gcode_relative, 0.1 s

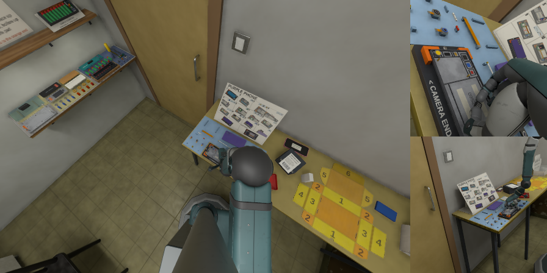R -14 489 21, 2 0 -100, -15 99 0, 4, tips 17 32 106, 18 59 108, 7 44 71. Base. Head 100 66. Camera -71 232 908, -7 40 -91, 98 18 0

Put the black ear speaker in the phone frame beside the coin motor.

G91 G1 X-1.3 Y-0.9 Z7.2 A0.0 B0.0 C0.0 S1.6
